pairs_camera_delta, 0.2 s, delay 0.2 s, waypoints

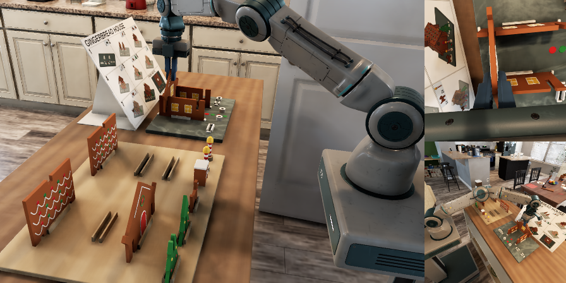R -136 -214 1194, -6 88 47, 98 13 -12, 6. Base. Camera 513, 6 -88 -47

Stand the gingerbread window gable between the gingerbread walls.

position x=-1 y=+17 z=+9 grip=-6 | base forward=+0 left=+0 turn_left=+0.0
